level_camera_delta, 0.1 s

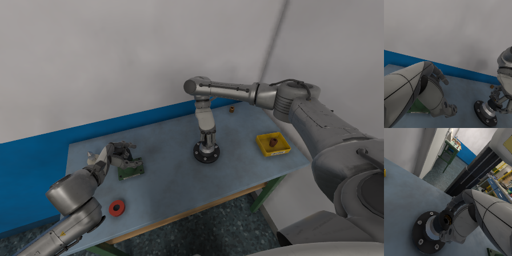R 71 629 499, -1 100 0, 17 0 -98, 49, tips 13 17 134, 26 83 136, 7 83 136, -11 43 72. L -198 536 355, 70 59 41, 50 0 -86, 37, tips 13 -14 134, 17 -87 135, 7 -47 80, -11 -43 71. Base. Head -20 48. Camera 738, 0 75 67, 100 0 0

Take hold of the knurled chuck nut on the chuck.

R500500500500516499482t502525495i499488498m499489497r500500497 L500500500500500500501t500500500i500500500m500500500r500500500 B500500500
